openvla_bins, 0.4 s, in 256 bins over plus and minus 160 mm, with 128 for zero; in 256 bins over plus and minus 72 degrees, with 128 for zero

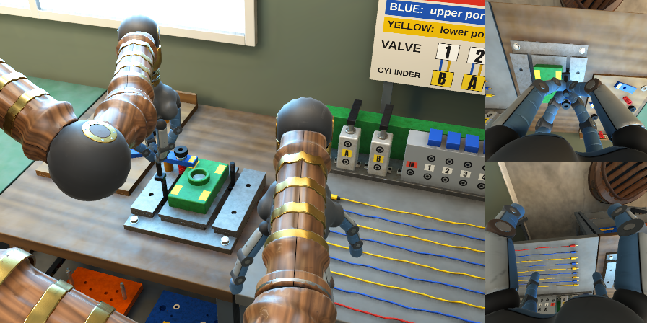R 93 176 965, 3 79 61, -34 -56 75, 195, tips 0 -110 179, 109 0 179, 0 109 179, -109 0 179. L -192 -19 1284, 3 79 61, -87 31 -37, 5, tips 0 12 178, 12 0 178, 0 -13 178, -13 0 178. Base. Camera 952, -3 -79 -61

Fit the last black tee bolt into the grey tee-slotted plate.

128 128 128 128 128 128 255 128 128 128 128 128 128 128 128 128 128 128 128 185 157 85 128 131 131 0 128 128 128 128 128 128 128 128 128 128 128 128 128 128 128
